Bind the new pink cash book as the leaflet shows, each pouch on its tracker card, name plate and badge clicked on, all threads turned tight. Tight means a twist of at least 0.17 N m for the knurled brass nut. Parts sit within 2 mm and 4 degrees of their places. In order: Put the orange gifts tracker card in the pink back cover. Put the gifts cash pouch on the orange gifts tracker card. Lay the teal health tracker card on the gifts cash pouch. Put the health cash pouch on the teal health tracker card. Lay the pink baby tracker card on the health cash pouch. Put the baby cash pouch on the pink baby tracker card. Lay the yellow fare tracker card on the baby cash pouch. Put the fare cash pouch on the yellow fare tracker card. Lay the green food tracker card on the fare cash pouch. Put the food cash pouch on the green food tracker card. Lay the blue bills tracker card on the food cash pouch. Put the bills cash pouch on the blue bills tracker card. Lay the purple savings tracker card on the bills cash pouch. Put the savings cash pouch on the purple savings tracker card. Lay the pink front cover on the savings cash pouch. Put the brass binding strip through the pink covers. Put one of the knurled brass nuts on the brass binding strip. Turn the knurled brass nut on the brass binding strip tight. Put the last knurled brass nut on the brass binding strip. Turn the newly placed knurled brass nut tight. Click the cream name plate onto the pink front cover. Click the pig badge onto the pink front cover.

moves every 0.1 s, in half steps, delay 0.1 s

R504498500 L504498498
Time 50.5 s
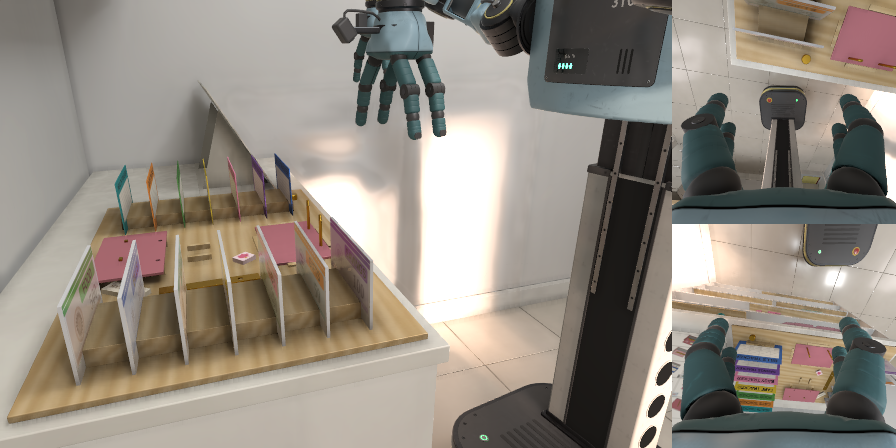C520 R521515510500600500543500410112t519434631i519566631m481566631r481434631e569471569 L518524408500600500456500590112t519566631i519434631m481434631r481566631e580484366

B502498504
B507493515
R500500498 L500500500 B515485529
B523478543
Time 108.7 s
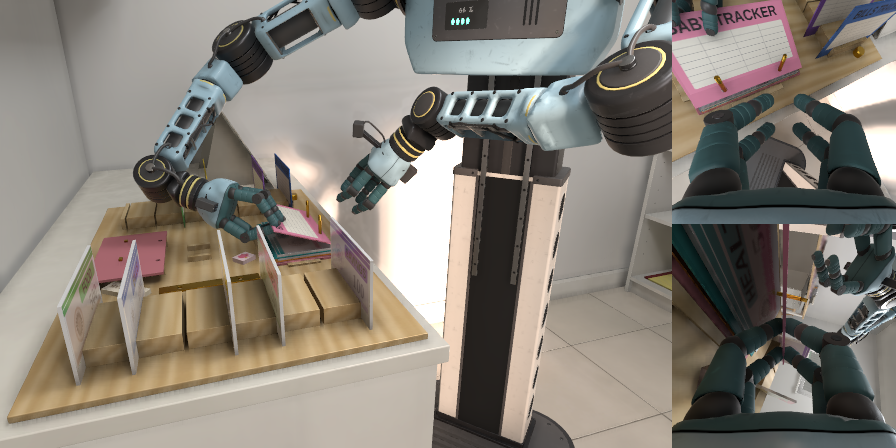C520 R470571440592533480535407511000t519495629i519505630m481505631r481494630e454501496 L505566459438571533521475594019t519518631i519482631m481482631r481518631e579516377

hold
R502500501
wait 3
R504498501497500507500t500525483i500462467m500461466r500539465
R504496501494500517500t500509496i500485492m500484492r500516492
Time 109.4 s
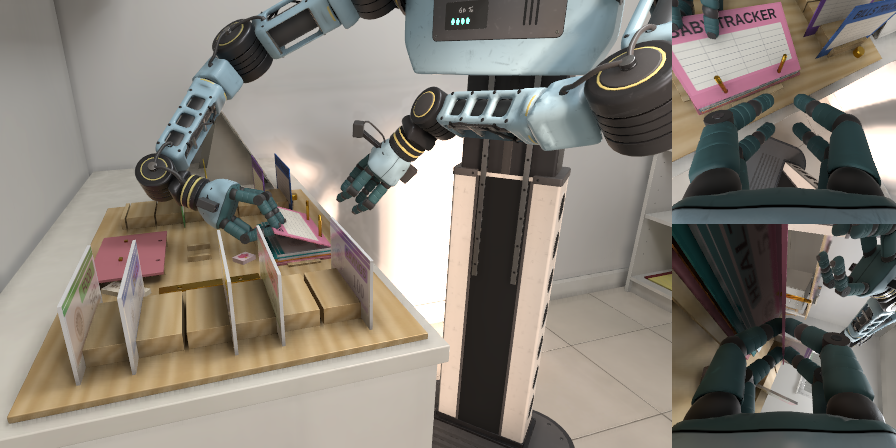C520 R470572440592534480537408511000t519495629i519505630m481505631r481494630e453501496 L505566459438572533521475594019t519518631i519482631m481482631r481518631e579516377

R504494501490500531500t500499500i500501500m500501500r500499500
R500494500489500539500t500497500i500503500m500503500r500497500
R485496494489500541500t500495500i500504500m500505500r500496500
R468496488490500537500t500492500i500507500m500510500r500494499
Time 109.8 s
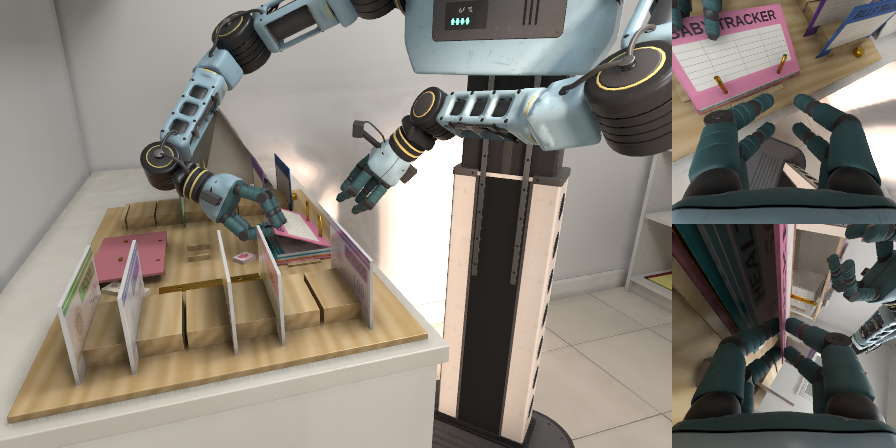C520 R470572440585548478552416516001t519492630i519509631m481507631r481490631e452494503 L504566459438571533521475594019t519518631i519482631m481482631r481518631e579516377

R465484474491500535500t500493501i500508500r500494499
R474466462492498533500i500505500m500506500
R494438442493498536500r500498500
R511416427495498536500
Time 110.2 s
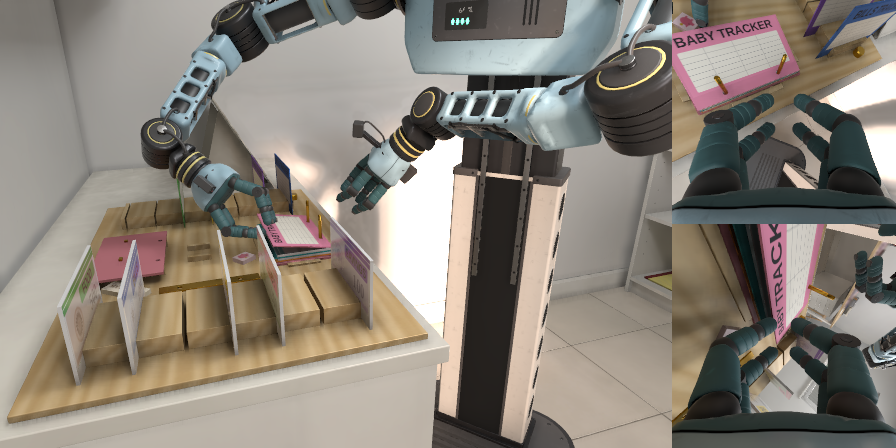C520 R465570436575561476565427519014t519485631i519516631m481515631r481484631e452491504 L504566459438572533521475594019t519518631i519482631m481482631r481518631e579516377

R522398414496498539500
R526392409495496541500
R528398404494496543500
R530410398494496545500e484490451
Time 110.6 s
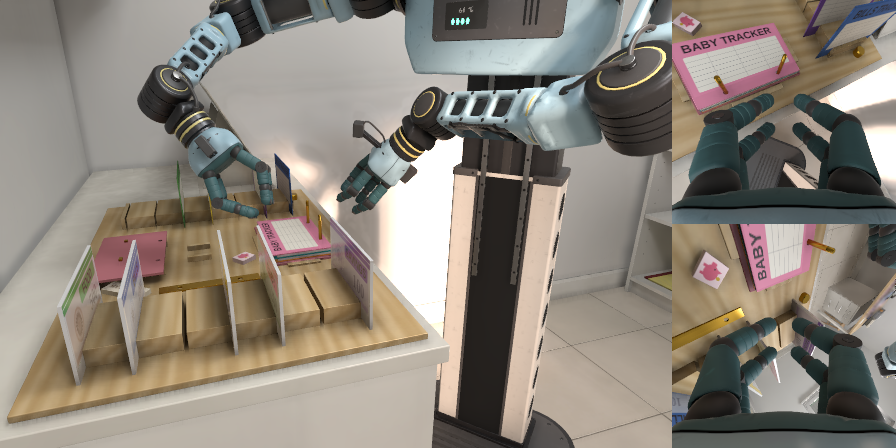C520 R466555423560576476580444522015t519485631i519516631m481516631r481484631e451485505 L505566459438571533521475594019t519518631i519482631m481482631r481518631e579516377

R532432394495496547500
R532454392495498547500
R534476393495498547500
R534494393493498547500
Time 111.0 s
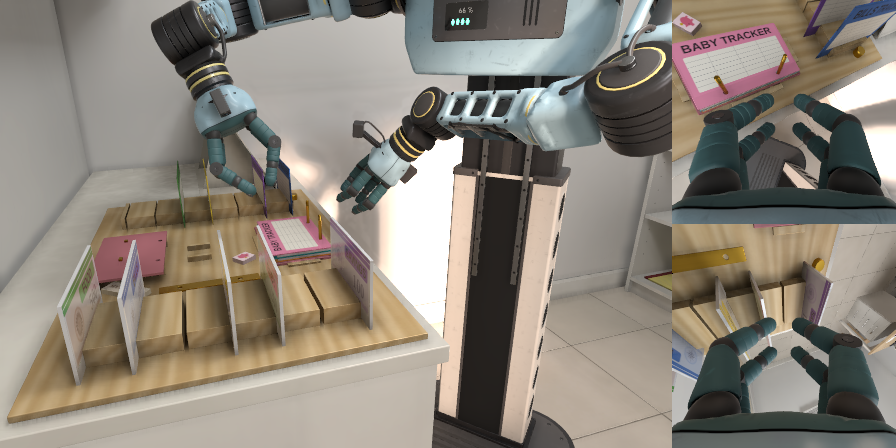C520 R470543406539589475591467526015t519485631i519516631m481516631r481484631e448485495 L504566459438572533521475594019t519518631i519482631m481482631r481518631e579516377

R531514403494496543500
R526532416494498538500
R520552441496498528500
R514564463497500518500
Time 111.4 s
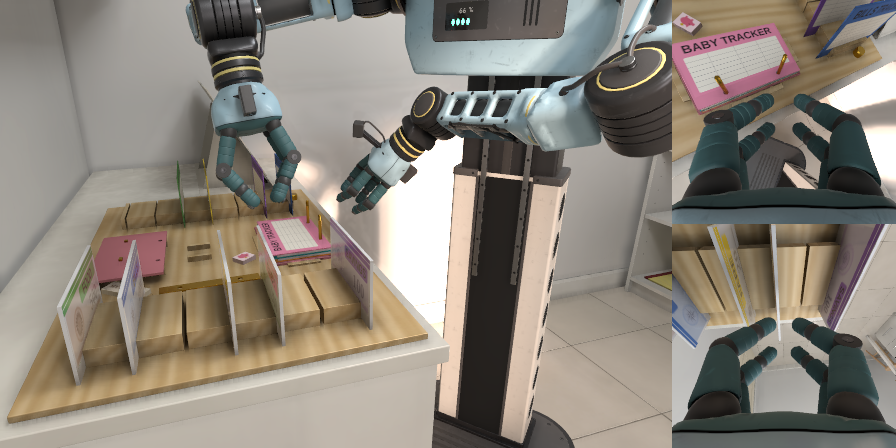C520 R475546387514595473596494529015t519485631i519516631m481516631r481484631e449489475 L505566459438571533521475594019t519518631i519482631m481482631r481518631e579516377

R509572482498500510500
R505572493
R504564500
R504550501
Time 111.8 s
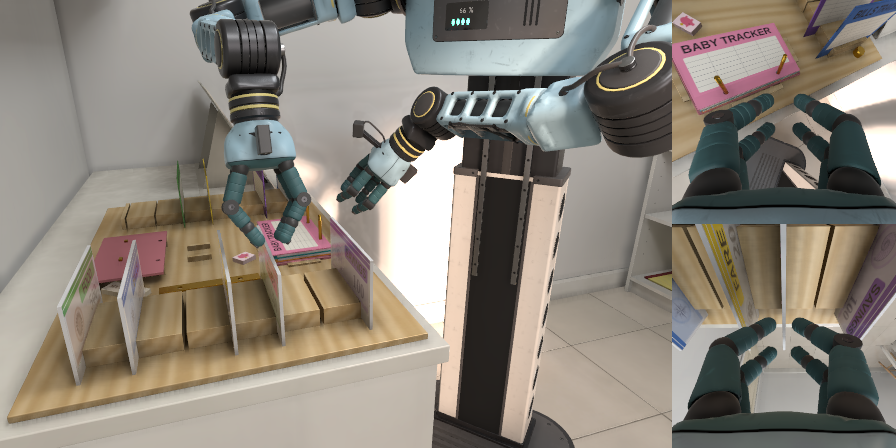C520 R476557383509596472596500529015t519485631i519516631m481516631r481484631e451494471 L504566459438572533521475594019t519518631i519482631m481482631r481518631e579516377

R504532501
R501516503
hold
hold
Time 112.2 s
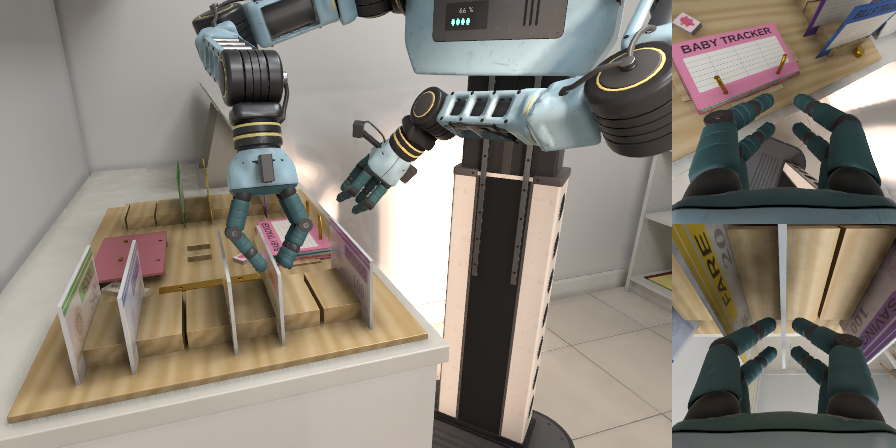C520 R476562383508596472596500529015t519485631i519516631m481516631r481484631e451495471 L505566459438572533521475594019t519518631i519482631m481482631r481518631e579516377

hold
Rt500504500i500496500m500495500r500504500
hold
Rt500504500m500495500r500504500
Rt500504500i500496500m500495500r500504500
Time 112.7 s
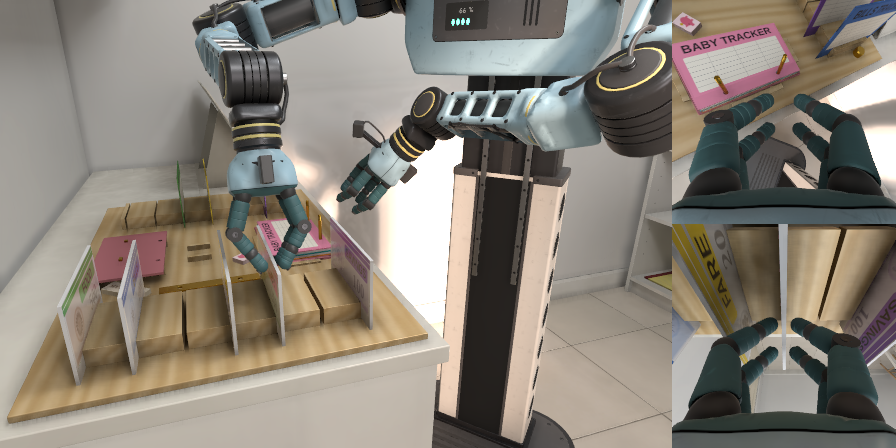C520 R476562383508595472596500529009t519488631i519513631m481512631r481487631e451495471 L505566459438572533521475594019t519518631i519482631m481482631r481518631e579516377

Rt500504500i500496500m500495500r500504500
Rt500504500m500495500r500504500
Rt500505500i500496500m500495500r500504500
Rt500499500i500496501m500500499r500502500
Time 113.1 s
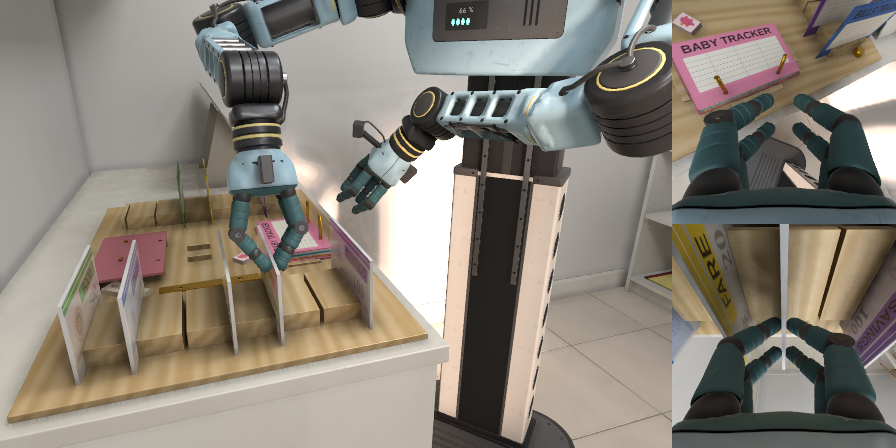C520 R476562383508595472596500529001t519492632i519509631m481508632r481491631e451495471 L505566459438572533521475594019t519518631i519482631m481482631r481518631e579516377

Rt500501500i500499500m500497499
Rt500515492i500479488m500476486r500522488
Rt500529480i500462469m500459467r500539469
Rt499536470i500455452m500453449r500547451
Rt499534472i500456454m500454451r500545453
hold
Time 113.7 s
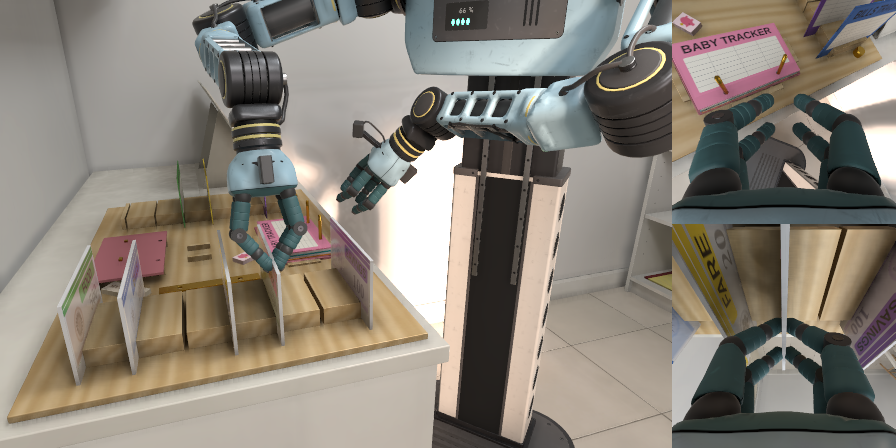C520 R476562383508595471596500529000t518494630i519507630m481506631r481493630e451495471 L504566459438572533521475594019t519518631i519482631m481482631r481518631e579516377

R504496501t500533474m500454451
R504486501
R504468501
R502438501
R501408503503500499500
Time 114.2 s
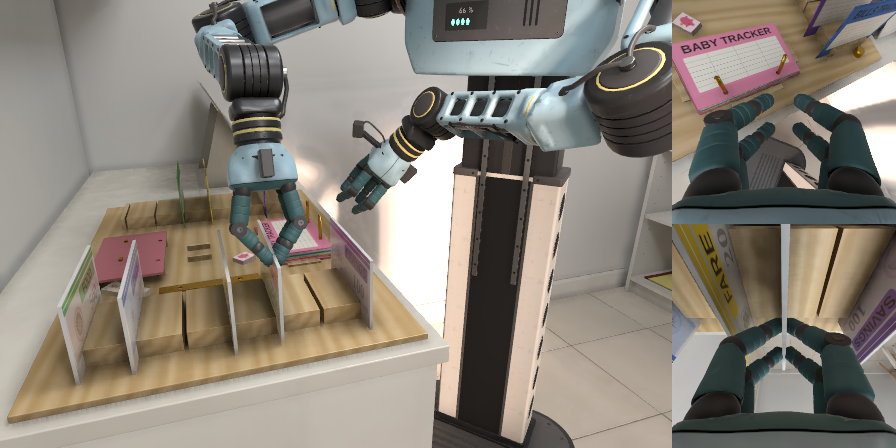C520 R476558384508595471596500529000t519494630i519507630m481506631r481493630e450494472 L504566459438572533521475594019t519518631i519482631m481482631r481518631e579516377

R501386515504500491500e487454512
R499378530507500481500
R496398545510500469500
R494428560513498460500
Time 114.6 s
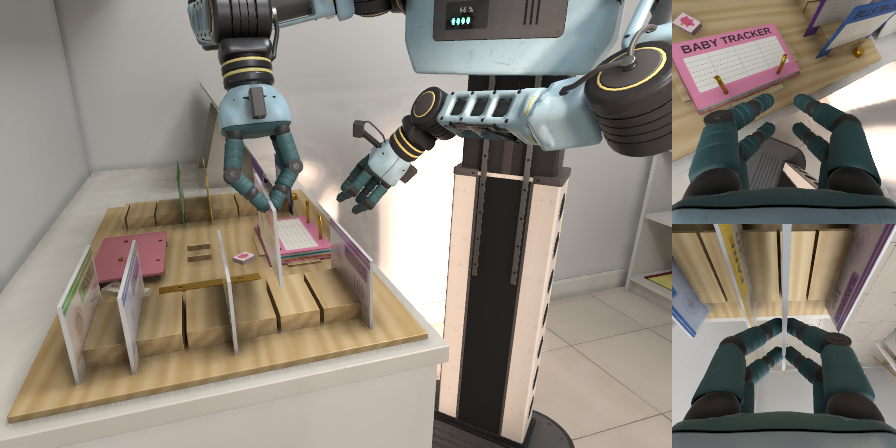C520 R476542386514595473596494528000t519494630i519507630m481506631r481493630e449488474 L505566459438571533521475594019t519518631i519482631m481482631r481518631e579516377

R491460567513498456500
R490482571514500452500
R490500571514500452500
R492512572517500451500
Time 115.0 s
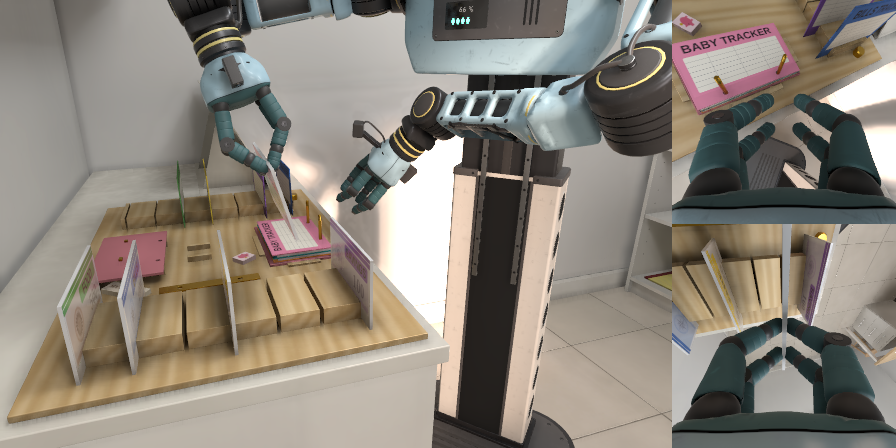C520 R474535397537591480591468527000t519494630i519507630m481506631r481493630e447485483 L504566459438572533521475594019t519518631i519482631m481482631r481518631e579516377

R492520572516500453500
R491524574516500453500
R491526574514500452500
R492528572514498452500
